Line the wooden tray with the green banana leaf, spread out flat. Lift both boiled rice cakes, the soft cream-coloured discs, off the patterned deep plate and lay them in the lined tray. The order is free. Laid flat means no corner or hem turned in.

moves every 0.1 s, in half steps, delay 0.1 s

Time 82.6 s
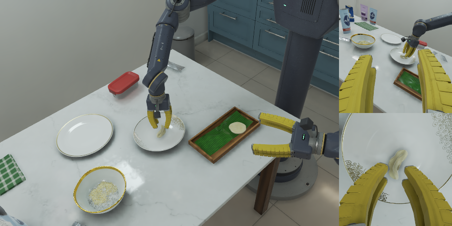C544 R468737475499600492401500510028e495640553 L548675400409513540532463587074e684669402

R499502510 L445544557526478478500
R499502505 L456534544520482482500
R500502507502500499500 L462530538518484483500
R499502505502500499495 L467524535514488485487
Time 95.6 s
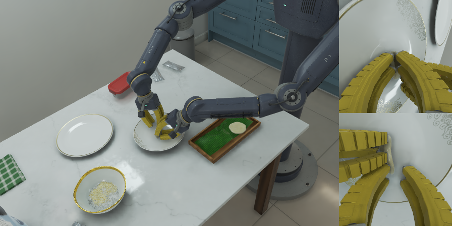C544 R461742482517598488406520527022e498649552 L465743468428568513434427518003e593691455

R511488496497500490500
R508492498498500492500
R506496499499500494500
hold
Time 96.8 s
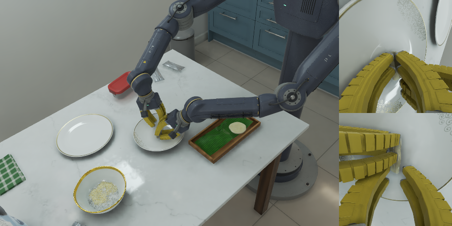C544 R464740481519598491404520518022e498648551 L465743468428568513434427518003e593691456

R500516500
R500512500
R502508499500500500478
R504506500
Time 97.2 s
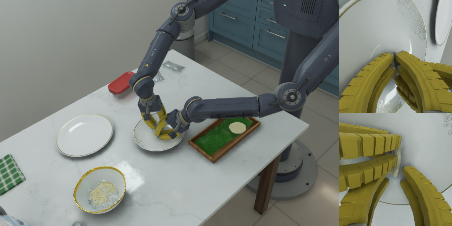C544 R464743481517598494403517515022e500649548 L465743468428568514434427518003e593691456

R504504500
R506504499
R508504498
hold
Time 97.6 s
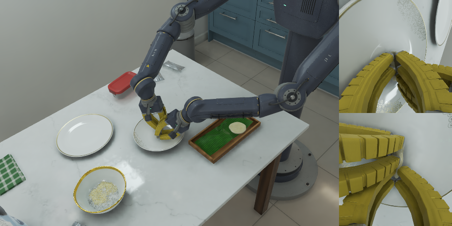C544 R465744481516598494403517515000e500650549 L465743468428568514434427518003e593691456

hold
hold
R497500499
R496500500
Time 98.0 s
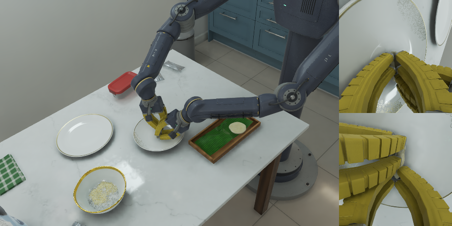C544 R465744481516598494403517515000e500650549 L465743468428568514434427518003e593691456

R494500501500502500500
R492500502500504500500
R489498502
R489498502500502500500
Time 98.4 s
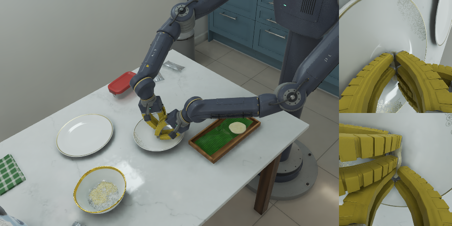C544 R464744481516598493403517517000e500650549 L465743468428568514434427518003e593691456

R488500503500504500500
R489500502
R488500500500504500500
R493498500
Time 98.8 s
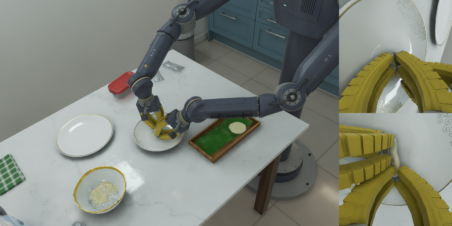C544 R462744481516598493403517519000e501651548 L465743468428568514434427518003e593691456

R496500500
hold
hold
L500500500
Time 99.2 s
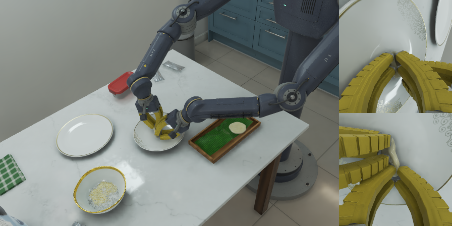C544 R461744481516598493403517520000e501651547 L465743468428568514434427518003e593691456

hold
hold
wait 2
L500508500
R500500500500502500500 L500510500
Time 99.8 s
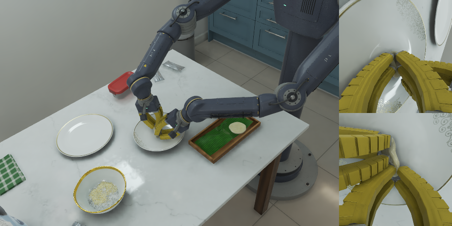C544 R461744481516598493403517519000e501651547 L465743468428568513434427518003e593691455

R498500501 L500510500
R496500500
R493498500502502499500
R493498500502504499500
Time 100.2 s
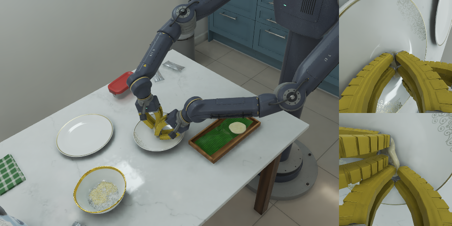C544 R460743481516598493404517520000e501651547 L465743468428568514435427518003e593691456

R489498502500504500500
R489500502500504500500
R490500499500504500500
R492500498
